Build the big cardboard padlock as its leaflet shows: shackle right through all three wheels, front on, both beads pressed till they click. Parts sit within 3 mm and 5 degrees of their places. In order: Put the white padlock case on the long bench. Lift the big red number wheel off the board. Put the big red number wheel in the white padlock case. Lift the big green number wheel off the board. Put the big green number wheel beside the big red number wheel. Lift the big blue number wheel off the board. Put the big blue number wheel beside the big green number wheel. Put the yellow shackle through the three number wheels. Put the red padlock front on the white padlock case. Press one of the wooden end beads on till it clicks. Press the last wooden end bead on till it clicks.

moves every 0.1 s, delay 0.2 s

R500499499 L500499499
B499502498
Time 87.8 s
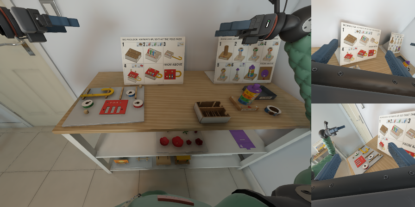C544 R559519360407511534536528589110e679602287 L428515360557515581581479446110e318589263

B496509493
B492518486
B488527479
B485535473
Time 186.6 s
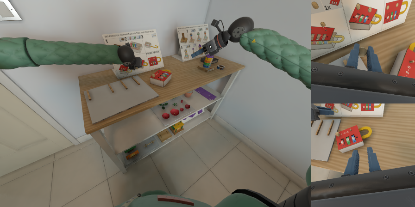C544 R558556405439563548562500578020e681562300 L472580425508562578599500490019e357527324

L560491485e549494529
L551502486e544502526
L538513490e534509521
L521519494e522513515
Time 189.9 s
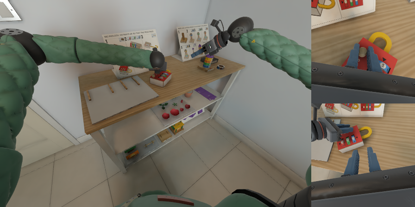C544 R557556404439563548562500578020e680562300 L509588424508562578599500490019e386529343

L499505499
L499507499
L499509499
L499510499
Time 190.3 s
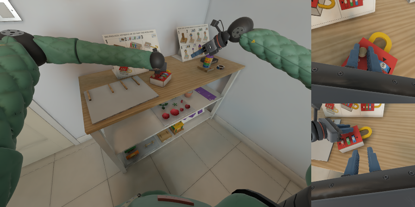C544 R557556405439563548562500578020e680563300 L509589425508561579599500490019e386530343

hold
hold
L499507499
hold
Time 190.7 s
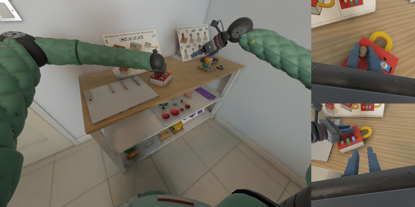C544 R557556405439563548562500578020e680563300 L509590425508561579599500490019e386531344

hold
L499504499498500500511
L499501499
L499496499
L500489499
L499478496e503489499
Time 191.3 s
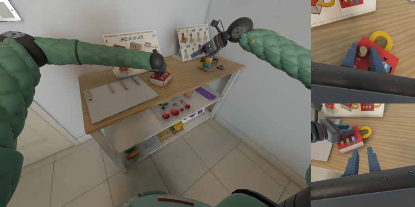C544 R557556405439563548562500578020e680563300 L509590424508562578599500490030e386531343

L498472492e503486498
L498472491e500487497
L499478492
L499488496
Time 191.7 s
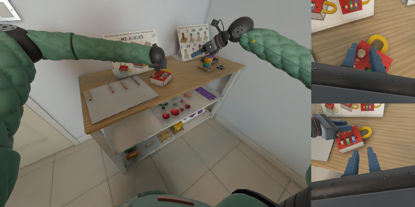C544 R557556404439563548562500578020e680562300 L508581423508562578599500490030e385526342

hold
L499498499
hold
hold
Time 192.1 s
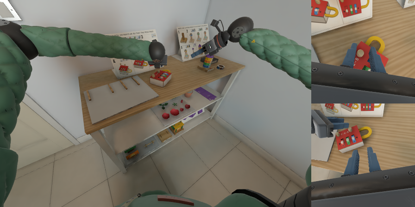C544 R557556405439563548562500578020e680562300 L508577421508562578599500490030e385523341

L499498499
hold
L499498499
hold
L499498499
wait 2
L498491494500500500540
L498483487500500500540
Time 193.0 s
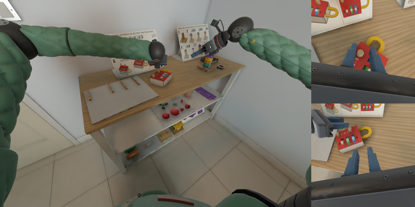C544 R557556404439563548562500578020e680562300 L508577421508562578599500490030e385523341

L497472479500500500540
L497467473500500500540e495482492
L497462470500500500540e497479491
L497464472500500500534e496481491
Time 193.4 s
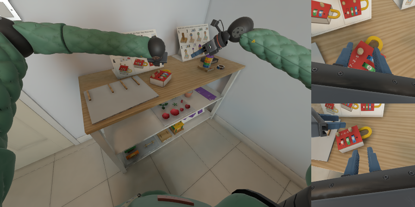C544 R557556404439563548562500578020e680562300 L508571417508562578599500490057e383519339

L497470478
L497481485
L499490492
L499496497
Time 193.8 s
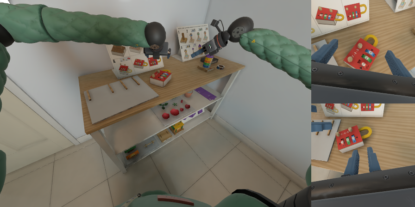C544 R557556405439562548562500578020e680562300 L507557406508562578599500490110e380510334

hold
hold
hold
hold
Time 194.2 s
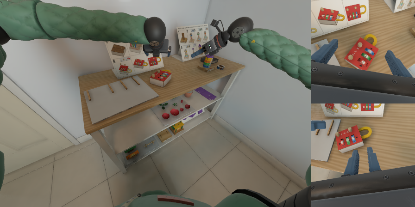C544 R557556405439563548562500578020e680562300 L507555404508562578599500490110e379509333

hold
hold
hold
hold
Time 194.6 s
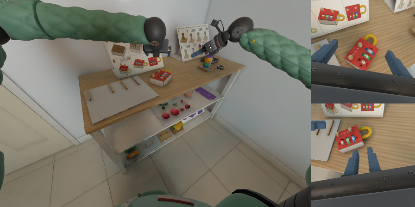C544 R557556405439563548562500578020e680562300 L507555404508562578599500490110e379509333

hold
